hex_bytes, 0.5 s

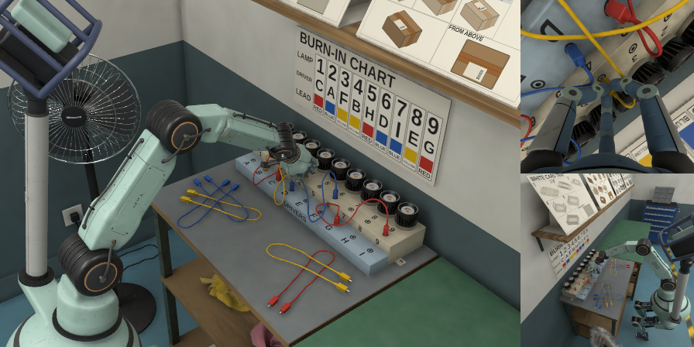R 136 1062 1537, 33 76 57, 37 -65 66, 4, tips 0 -4 144, 12 6 146, -11 6 146. Base. Camera 1161, 0 57 82, 100 0 0

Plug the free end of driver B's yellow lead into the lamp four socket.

7E27B286A7F49E95CEF2C8008477CC81F7DC8137D97E1819800800800
